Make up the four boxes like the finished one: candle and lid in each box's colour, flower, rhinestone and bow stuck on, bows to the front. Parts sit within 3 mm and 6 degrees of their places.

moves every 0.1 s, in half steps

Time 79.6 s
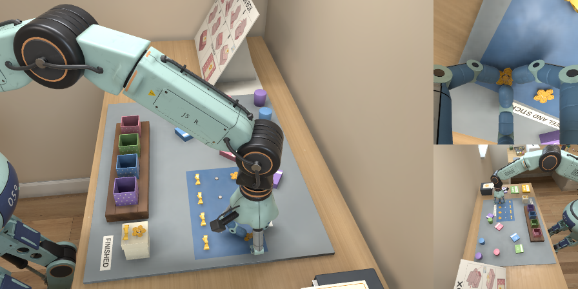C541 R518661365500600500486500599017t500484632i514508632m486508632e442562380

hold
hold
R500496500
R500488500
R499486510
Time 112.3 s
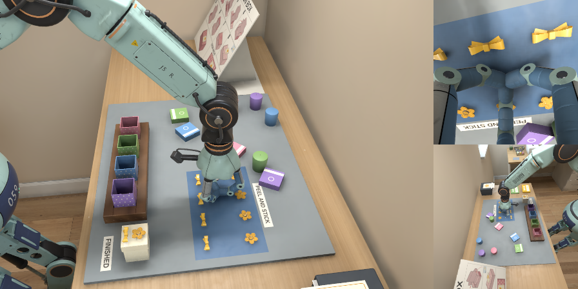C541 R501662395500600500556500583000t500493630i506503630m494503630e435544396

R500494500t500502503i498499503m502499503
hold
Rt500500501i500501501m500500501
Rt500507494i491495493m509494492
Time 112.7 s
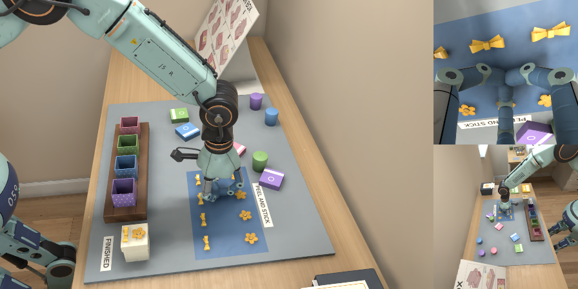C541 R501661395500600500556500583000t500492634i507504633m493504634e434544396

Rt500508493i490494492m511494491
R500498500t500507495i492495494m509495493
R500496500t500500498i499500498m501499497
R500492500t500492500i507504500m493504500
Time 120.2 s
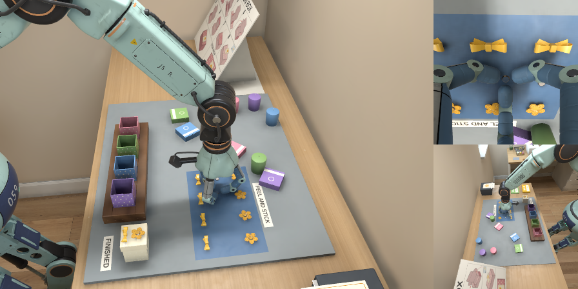C541 R501662396500600500538500593014t500485632i513508632m487507632e434544397

Ri496498501
R500506500t500504500i496498500m504498500
Rt500504500i496497500m504498500
Rt500504500i496497500m504498500
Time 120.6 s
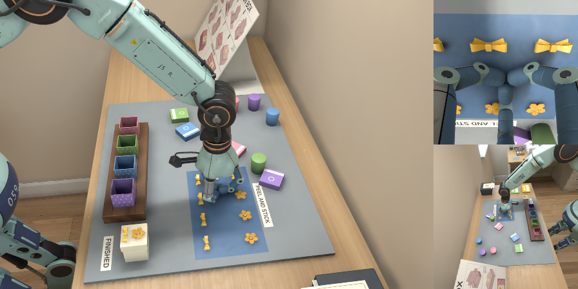C541 R501662396500600500538500593005t500490632i509506632m490505632e434544397

Rt500499500i496498500m499500500
Rt500502499i498498498m503498498
Rt500507495i491495493m510494493
Rt500512492i486492488m516492487
Rt500513490i484491485m518490485
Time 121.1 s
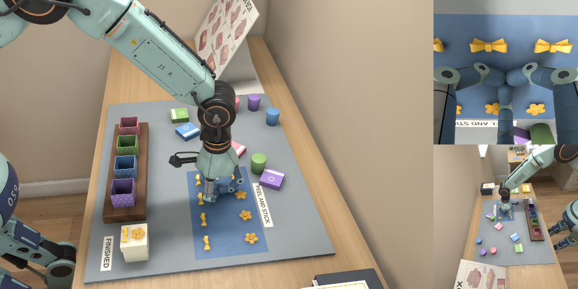C541 R501662396500600500538500593004t500491632i508505632m490505632e434544397

hold
Rm517490485
R500506500i484491486
R500506500t500510493i487492490m514492489
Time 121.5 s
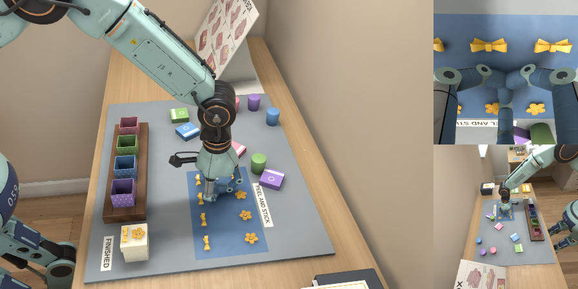C541 R501662396500600500538500593000t500493630i506504629m494503630e434544397

Rt500507495i489493492m511494492
R500504500t500501503i499499503m501499503
Rt500502503m502499503
R500504500
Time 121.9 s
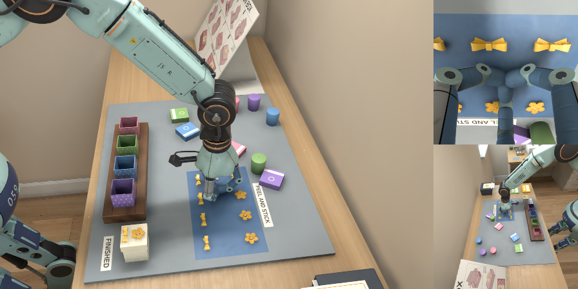C541 R501661396500600500538500593000t500492633i506504632m494503632e434543397

Rt500502498i498498499m503499499
Rt500508494i490494493m510495493
Rt500513490i485491487m516491487
Rt500514490i483490486m517491486
R500500500m517491485
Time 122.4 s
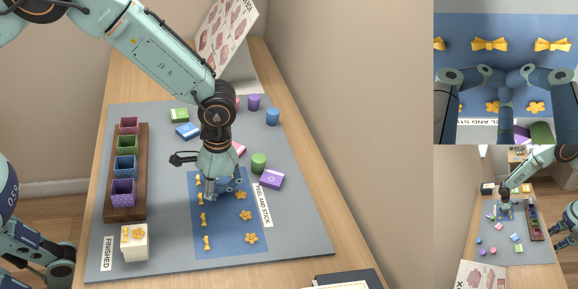C541 R501661396500600500538500593000t500494632i506504631m494503632e434543397

Rt500510492i486491488m514492488
Ri487492488m513493488
Ri487491488m514493488
Rt500510491i487491487m514493487
Rt500509492i488491488
R500498500t500502495i495495493m507498493
R500494500t500492499i506501499m496505499
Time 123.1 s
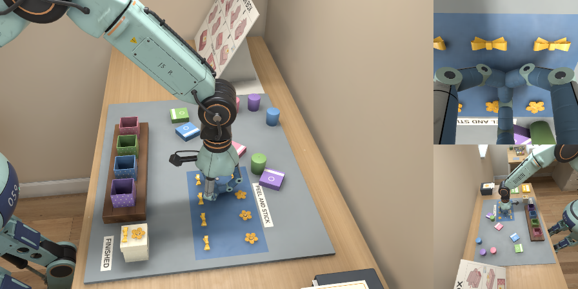C541 R501661396500600500538500593000t500493631i506503631m494503631e434543397

R500490500t500487501i512505501m489509501
R500488500
Ri508505503m492505503
Rt500499500i503502501m497501501
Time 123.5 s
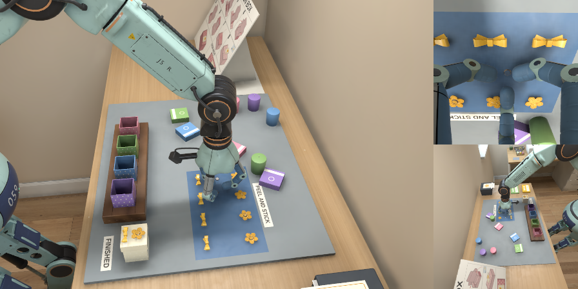C541 R501659396500600500538500593022t500481632i517508632m484511633e433542397

Rt500501500i500501500
Ri499500500m500499500
R500502500
R499508502m501499500
R499512504t500501500i499500500m501499500
R499514504
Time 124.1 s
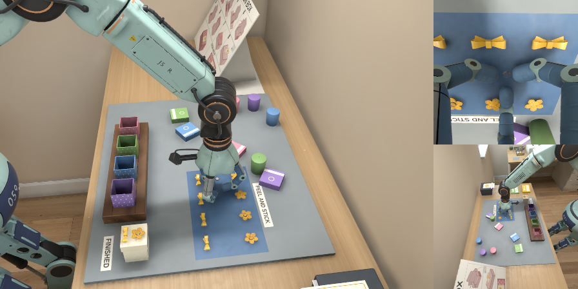C541 R501661396500600500538500593020t500482632i516508632m485510633e434543397

R499512502501498498500i498500500m501499500
R500510500
R500506500500500500500m500499500
Ri499500500m501499500
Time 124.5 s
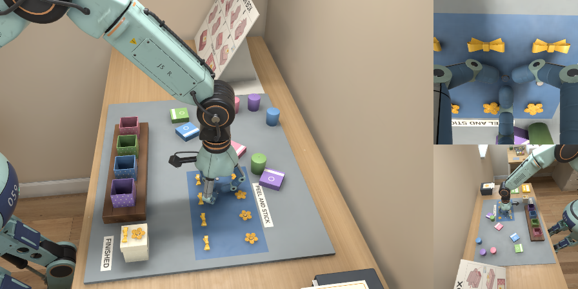C541 R501662397501600500537500593018t500483632i515508632m486509632e434544397

Rt500502499i497498498m504497498
Rt500504498i494497497m506496497
Ri495498497
Rt500505498i494497497m505497496
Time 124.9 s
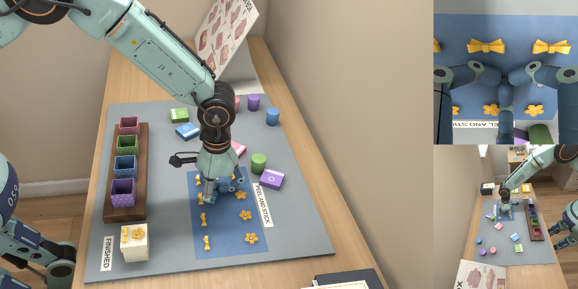C541 R501663397500600500537500593009t500486630i510506630m490506630e435544397

Rt500508497i491495494m509494494
Rt500505498i493496496m507496495
Rt500505498
Rt500506496i492496495m508495494
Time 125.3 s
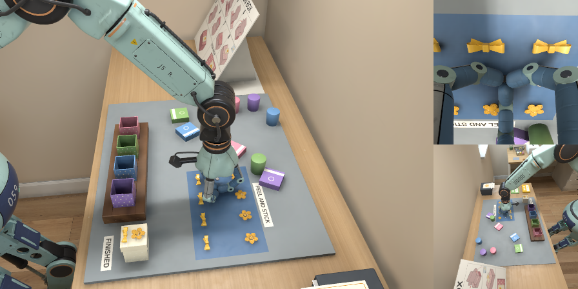C541 R501662397500600500537500593005t500488630i508505629m492505629e435544397

R500500500t500507495i491495493m510494493
Rt500509494i489494491m511493491
Ri489493491m512493490
Rt500511493i490494493m513493490
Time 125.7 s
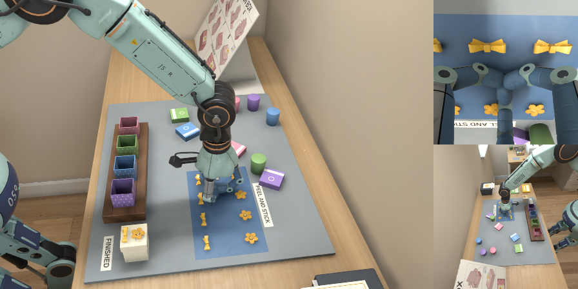C541 R501662396500600500537500593000t500491629i506502627m493503628e434544397

Rt500509496i489495493m512494492
R500498500t500496504i503503505m497503505
Ri500501505m500500504
Ri499500504m501500503
